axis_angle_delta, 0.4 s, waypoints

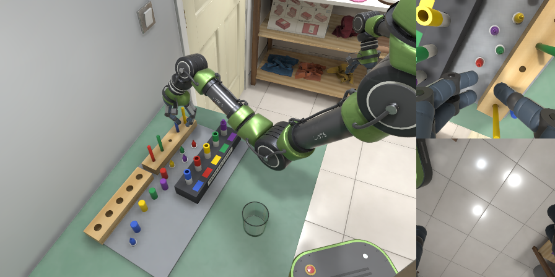R 661 -186 82, 0 0 -100, 100 0 0, 126, tips 0 -75 146, 12 74 147, -12 74 147. L 552 564 165, -4 -5 -100, 31 95 -6, 17, tips 0 17 145, 12 -17 147, -12 -16 146. Base. Camera -204 572 935, 64 -8 -76, -20 -98 -8

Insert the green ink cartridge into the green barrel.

right position: 0.0 0.0 0.0
left position: -0.4 9.9 -1.1; rotation: 0.66 -0.75 -0.02 2.0; gripper: 1.7; thumb: 0.0 0.0 0.0; index: 0.0 0.0 0.0; middle: 0.0 0.0 0.0
base: 0.0 0.0 0.0
